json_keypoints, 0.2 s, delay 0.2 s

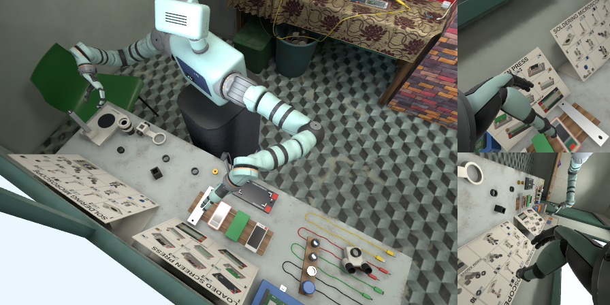R 493 -207 326, 77 28 -58, -34 94 1, 56, tips 13 5 105, 18 73 105, 3 74 106. L 404 435 279, 6 -31 -95, -99 -10 -3, 81, tips 13 10 103, 18 -89 104, 3 -90 105. Base. Camera 528 712 1159, -29 -37 -89, -72 69 -5
{"right": {"points": [401.2, -241.1, 395.1, 506.1, -242.9, 325.5, 480.2, -171.6, 326.1], "thumb": [12.9, 5.0, 104.5], "index": [17.8, 73.4, 105.3], "middle": [3.4, 73.5, 105.7]}, "left": {"points": [397.3, 471.9, 392.8, 353.9, 429.9, 277.5, 454.0, 439.7, 280.2], "thumb": [12.7, 10.3, 103.3], "index": [17.8, -89.0, 104.3], "middle": [3.4, -89.5, 105.2]}, "base": [0.0, 0.0, 0.000]}

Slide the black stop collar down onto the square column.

{"right": {"points": [401.3, -136.2, 385.6, 497.2, -155.3, 306.2, 480.7, -80.7, 305.1], "thumb": [13.0, 4.8, 104.2], "index": [17.8, 74.3, 105.7], "middle": [3.4, 74.2, 105.4]}, "left": {"points": [397.3, 472.5, 392.7, 354.1, 430.3, 277.4, 454.2, 440.0, 280.2]}}
